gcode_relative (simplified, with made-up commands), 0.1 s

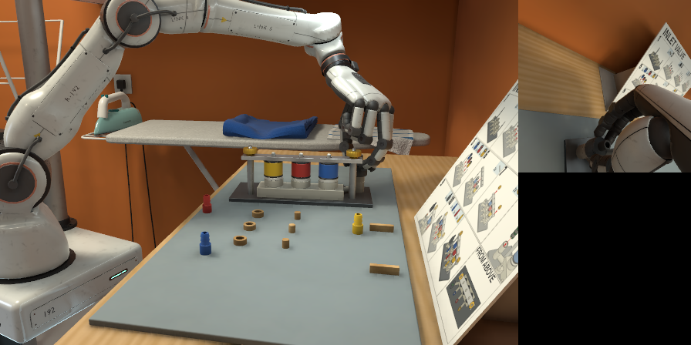R 563 445 86, -6 -18 -98, 96 -29 0, 26, tips 21 42 177, 34 91 179, 9 89 178, -14 57 94, -30 56 84. Base. Camera 872 -499 320, -49 83 -26, 86 50 -1

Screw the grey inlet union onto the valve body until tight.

G91 G1 X0.2 Y0.0 Z6.0 A0.1 B0.1 C0.7 S14.6
M100 (thumb) -0.1 1.2 -0.2
M100 (index) 0.0 -1.0 -0.8
